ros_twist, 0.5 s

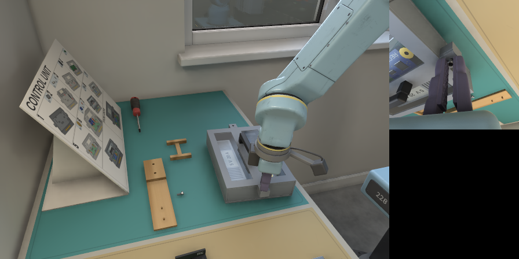R 483 -97 68, 0 1 -100, 46 89 1, 7. Base. Camera 738 264 495, -21 -80 -57, -97 25 1

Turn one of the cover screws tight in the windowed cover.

twist: {linear: {x: 0.003, y: -0.007, z: 0.000}, angular: {x: -0.03, y: 0.01, z: -2.22}}
gripper: {position: 0.000}
cmd_vel: {linear: {x: 0.000, y: 0.000}, angular: {z: 0.000}}
